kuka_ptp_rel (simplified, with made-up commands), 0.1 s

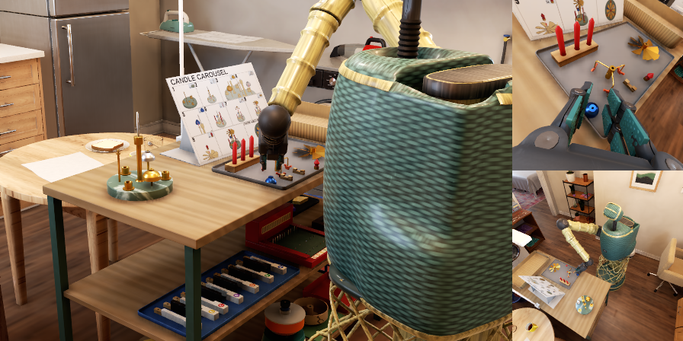R joints 128 12 43 134 71 79 155, 593 -94 82, 56 -44 -70, -61 -79 0, 29. Torso joints 587. Base. Camera -852 1111 708, 74 -59 -33, -62 -79 2

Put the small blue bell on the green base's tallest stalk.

PTP_REL {A1 -0.65, A2 -0.19, A3 -0.44, A4 -0.29, A5 -0.69, A6 -0.09, A7 0.37}
